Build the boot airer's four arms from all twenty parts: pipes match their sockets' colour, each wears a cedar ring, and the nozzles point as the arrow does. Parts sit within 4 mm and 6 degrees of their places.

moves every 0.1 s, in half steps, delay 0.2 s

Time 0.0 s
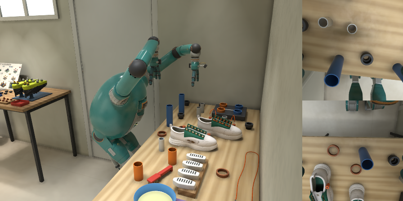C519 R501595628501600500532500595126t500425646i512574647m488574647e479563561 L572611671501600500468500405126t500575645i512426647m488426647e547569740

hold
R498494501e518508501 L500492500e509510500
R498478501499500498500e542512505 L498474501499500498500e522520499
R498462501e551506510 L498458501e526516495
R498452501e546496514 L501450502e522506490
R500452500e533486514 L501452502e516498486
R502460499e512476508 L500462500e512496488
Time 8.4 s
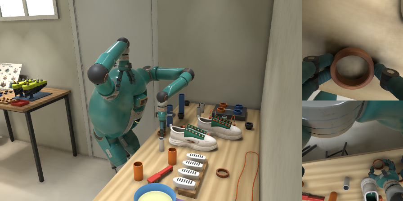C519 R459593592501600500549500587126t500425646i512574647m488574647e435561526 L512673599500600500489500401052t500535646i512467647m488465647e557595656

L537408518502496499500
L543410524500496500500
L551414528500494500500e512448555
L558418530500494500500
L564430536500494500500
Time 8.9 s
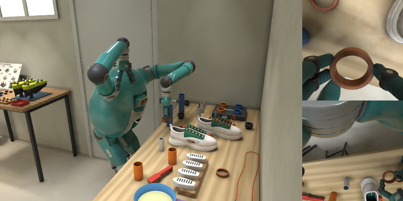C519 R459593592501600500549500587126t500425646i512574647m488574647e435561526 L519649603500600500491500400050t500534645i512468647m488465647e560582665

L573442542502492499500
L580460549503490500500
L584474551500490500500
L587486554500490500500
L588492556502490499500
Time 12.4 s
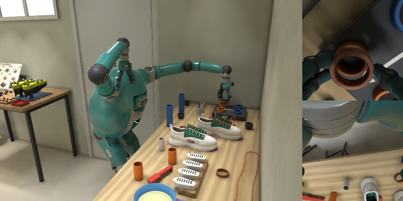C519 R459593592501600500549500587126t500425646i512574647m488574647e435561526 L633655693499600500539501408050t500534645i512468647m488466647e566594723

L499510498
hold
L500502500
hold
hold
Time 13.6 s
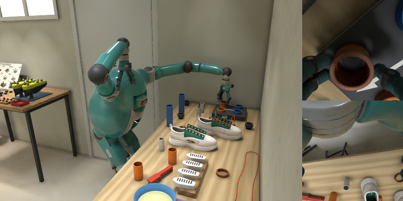C519 R459593592501600500549500587126t500425646i512574647m488574647e435561526 L634658693498600500540500408055t500537645i512466647m488463647e566595723

L493450493t500507500
L470438475i500496500e490460514
L448440453500502500500
L432458440
L424476433
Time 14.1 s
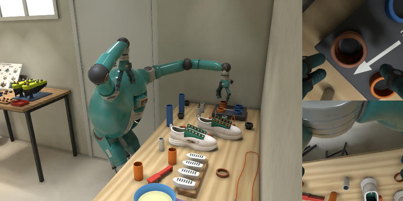C519 R459593592501600500549500587126t500425646i512574647m488574647e435561526 L629648689499600500540500408072t500545646i512456647m488456647e565590725

L420482431
L421484428
L422484430
L420484431
L419484429
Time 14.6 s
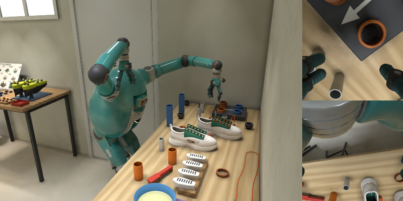C519 R459593592501600500549500587126t500425646i512574647m488574647e435561526 L608641670499600500540500408072t500545646i512456647m488456647e562584729

L421484428e507484471
L422484430501500502500e508482465
L420484431e509484460
L420484431500500500500
L422486430
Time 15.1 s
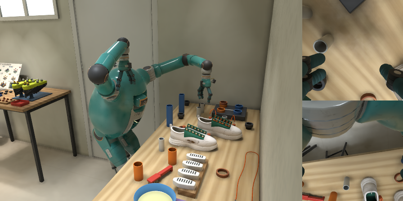C519 R459593592501600500548500587126t500425646i512574647m488574647e435561526 L586637651499600500540501408072t500545646i512456647m488456647e563581723

L422486430
L419490429
L421494428
L421500428e501488424
L422510430e497488422
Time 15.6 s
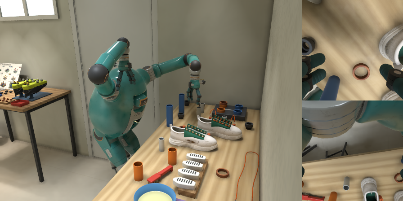C519 R459593592501600500549500587126t500425646i512574647m488574647e435561526 L564633631500600500540500408072t500545646i512456647m488456647e566578708

L428524438500500500500
L451556458
L476590480
L494602495
L500598500
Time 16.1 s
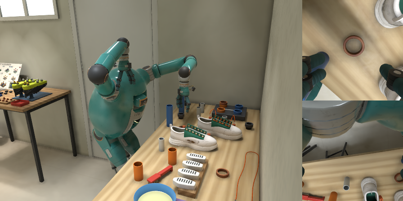C519 R458593592501600500549500587126t500425646i512574647m488574647e435561526 L546643616500600501540501408072t500545646i512456647m488456647e566578688

L500580500
L498558501
L498528501
L500508500
hold
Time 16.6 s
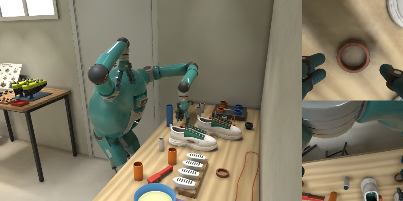C519 R459593592501600500549500587126t500425646i512574647m488574647e435561526 L546664616500600501540501408072t500545646i512456647m488456647e568590685

hold
L500520500t500497500i500503500m500502500
L498540501t500496500m500503500e501516494
L498546501t500498500m500502500e501518494
L500538500t500495500i500503500m500504500
L500524500t500501500i500501500m500501500
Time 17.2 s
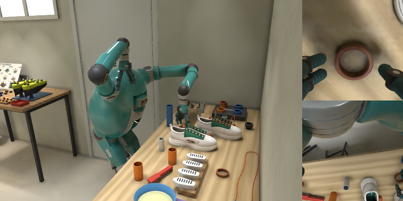C519 R459593592501600500549500587126t500425646i512574647m488574647e435561526 L546670616500600501539501408068t500543646i512458647m488458647e568593684

Lt500501500
Lt500502500i500499500m500499500
hold
Lt500496500i500504500m500504500
L500500500500498500500t500495500i500505500m500505500
Lt500495500
Lt500495500i500505500m500505500
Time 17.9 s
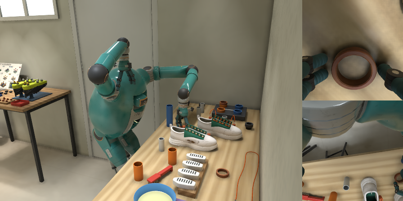C519 R459593592501600500549500587126t500425646i512574647m488574647e435561526 L546674616500600501540501408064t500541646i512460647m488460647e568596684

Lt500495500i500505500m500505500
Lt500495500i500505500m500505500
Lt500500499i500505500m500501500
Lt500497499i500502499m500502499
L500496500t500491498i500506499m500506499
L502474499t500485497i500509498m500510498
L502450499500502500500t500485497i500510498
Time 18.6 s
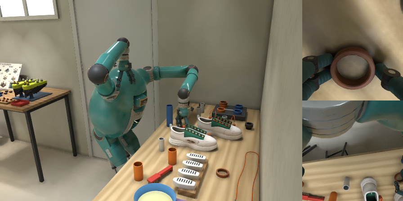C519 R459593592501600500549500587126t500425646i512574647m488574647e435561526 L546674616500600501540501408054t500537645i512466647m488466647e568596684

L500424500i500511498m500511498
L501408502
L503398505
L507402510
L525414529e494454541
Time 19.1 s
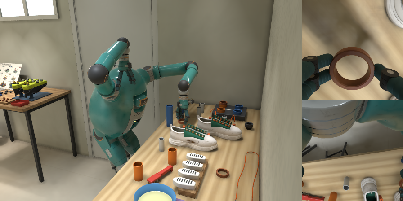C519 R459593592501600500549500587126t500425646i512574647m488574647e435561526 L546658616500600500540500408051t500534645i512466647m488466646e568588686

L544434550e495464562
L560464565
L567490572
L575506572
L577514568
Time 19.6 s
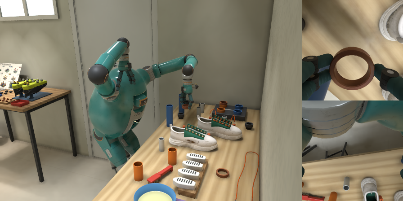C519 R459593592501600500549500587126t500425646i512574647m488574647e435561526 L555638626500600500540500408051t500534645i512467647m488466646e566578700

L579518564
L579520562e491508553
L583520559
L585520555
L585522553
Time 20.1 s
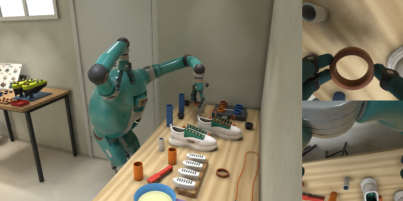C519 R459593592501600500549500587126t500425646i512574647m488574647e435561526 L576642645499600501540501408051t500534645i512467647m488466646e565581718

L589520548
L591520544
L592520541
L591520539499500498500
L586520533
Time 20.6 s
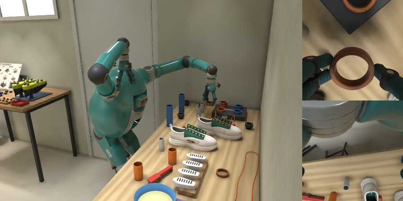C519 R459593592501600500549500587126t500425646i512574647m488574647e435561526 L600647659499600501540501408051t500534645i512467647m488466646e564586724

L568520524
L546516517
L523510508
hold
hold
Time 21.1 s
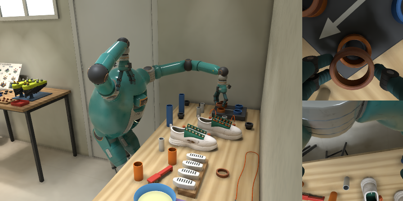C519 R459593592501600500549500587126t500425646i512574647m488574647e435561526 L621652667499600500540501408051t500534645i512467647m488466646e567591718

hold
L503512498502500499500
L506524498503500500500
L503526498e505502487
L502518499e500502497
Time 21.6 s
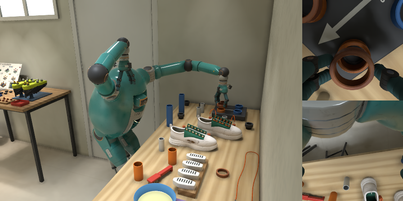C519 R459593592501600500549500587126t500425646i512574647m488574647e435561526 L622653667500600501540501408051t500534645i512467647m488466646e567591718

L500510500e502504499
L500508500
L500506500
hold
L500502500
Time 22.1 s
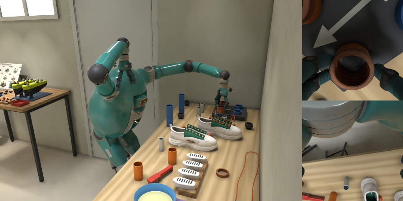C519 R459593592501600500548500587126t500425646i512574647m488574647e435561526 L622658667499600502540502408051t500534645i512467647m488466646e568593716

hold
Lt500490499i500508499m500508499
Lt500497500i500503500m500503500
L500502500500498500500t500501500i500499500m500499500
Lt500502500i500498500m500498500
Lt500503500i500497500m500497500
L500502500500502500500t500504500i500496500m500496500
L500496500t500509500i500491500m500491500
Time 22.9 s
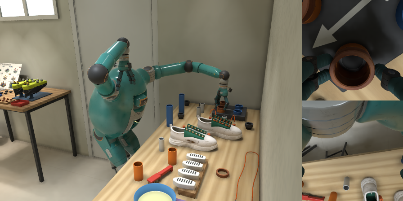C519 R459593592501600500549500587126t500425646i512574647m488574647e435561526 L622659667499600502540502409055t500537645i512465647m488465646e568593716

L499472498
L495446493
L478430476t500502500
L460430457
L443444440
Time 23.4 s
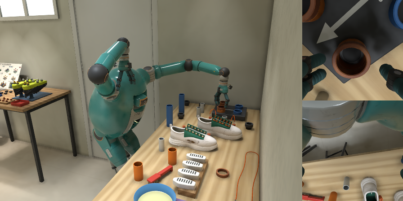C519 R459593592501600500549500587126t500425646i512574647m488574647e435561526 L621651666500600501540501408072t500545645i512456647m488456646e567590716

L433464428
L426474422
L426476422
L426476422e502480464
L427476424e501480456
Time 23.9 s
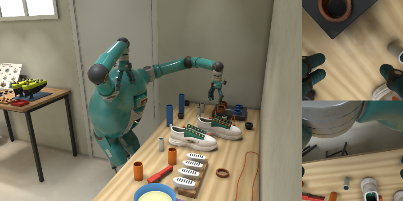C519 R459593592501600500549500587126t500425646i512574647m488574647e435561526 L604639647500600501540501408073t500546645i512456647m488456646e567584712

L427478424e502486450
L426482422e501488446
L426486422e498488441
L426486422e495488437
L425486420e492488432
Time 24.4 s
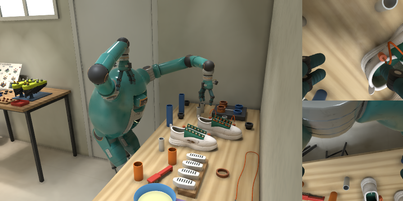C519 R459593592501600500549500587126t500425646i512574647m488574647e435561526 L583633626500600502540501408073t500546645i512456647m488456646e567580700

L425490420e490490429
L428490421497500500500e480488426
L428490421
L427488424
L430488427
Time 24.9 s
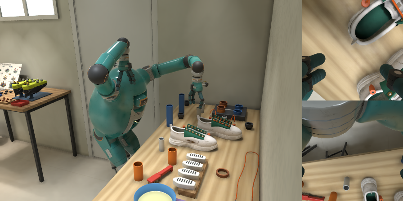C519 R459593592501600500549500587126t500425646i512574647m488574647e435561526 L563630604500600501540500408073t500546645i512456647m488456646e564576680

L444494441
L461494459
L481496479
L494500495
hold
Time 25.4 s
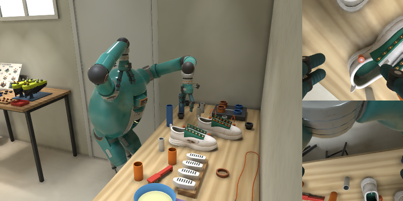C519 R459593592501600500549500587126t500425646i512574647m488574647e435561526 L548627588501600500540500408073t500546645i512456647m488456646e556575663

hold
hold
B503497495
B508491485
B514484475
L500502493 B519478466
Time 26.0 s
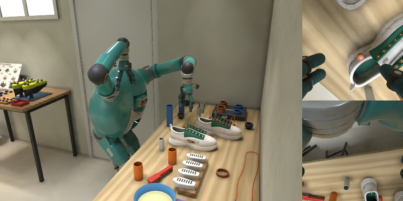C519 R458593592501600500549500587126t500425646i512574647m488574647e435561525 L547627587500600500539500408073t500546645i512456647m488456646e556575661

B523473458
B526469451
B528466447
B529465446
B529465446
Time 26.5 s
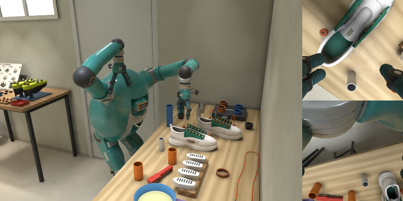C519 R452593573501600500561500580126t500425646i512574647m488574647e419561512 L539627557500600500526500403073t500546645i512456647m488456646e558575629

B528466447
B526468450
B523472455
B520477463
B515482472
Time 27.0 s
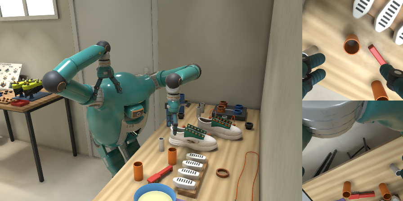C519 R438593549501600500576500566126t500425646i512574647m488574647e393561495 L520627515500600500506500400073t500546645i512456647m488456646e553575581

B510488482
B504495491
hold
hold
hold
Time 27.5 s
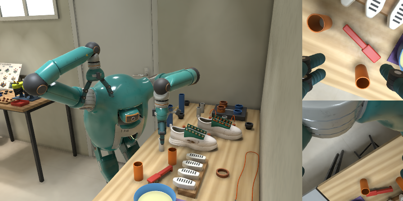C519 R429593538501600500581499558126t500425646i512574647m488574647e380561489 L507628496501600500496500400073t500546645i512456647m488456646e547575560

hold
hold
hold
hold
L480516495t500495500i500505500m500505500
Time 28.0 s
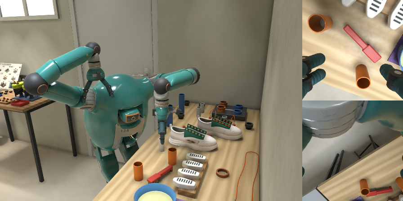C519 R429593539501600500581500558126t500425646i512574647m488574647e380561490 L508627497500600500496500400073t500546645i512456647m488456646e548575561

L457534487
L436548479t500495500i500505500m500505500
L423556477t500499500i500501500m500501500
L419562477t500495500i500503500m500503500
L422558476499500502500t500497500
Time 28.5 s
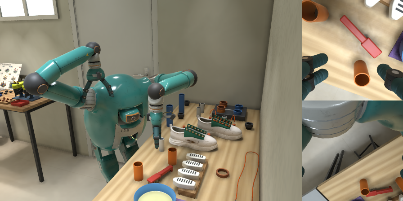C519 R429593539501600500581500558126t500425646i512574647m488574647e380561490 L499634495501600500496500400064t500541645i512460647m488460646e542578556

L436548482t500496500i500504500m500504500
L456534489t500499500i500502500m500502500
L476518493
Lt500501500
hold
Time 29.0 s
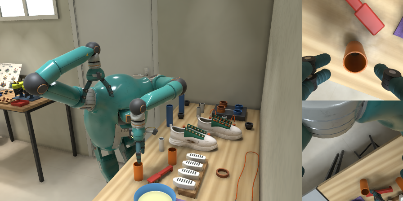C519 R429593539501600500581500558126t500425646i512574647m488574647e380561490 L481648489500600500496500400057t500537645i512463647m488463646e528585547

hold
hold
L500514500t500497500i500503500m500503500
L500530500t500496500
L500540500t500497500
L500542500t500496500i500504500m500504500
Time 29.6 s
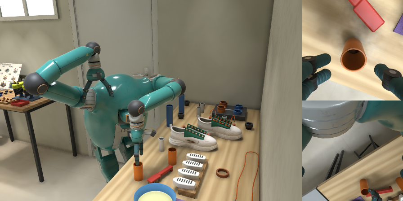C519 R429593539501600500581500558126t500425646i512574647m488574647e380561490 L480650489500600500496500400057t500538645i512464647m488463646e528586547

L500538500t500500501i500501500m500501500
L498530499t500501500
L500518500i500499500m500499500
hold
L500500500
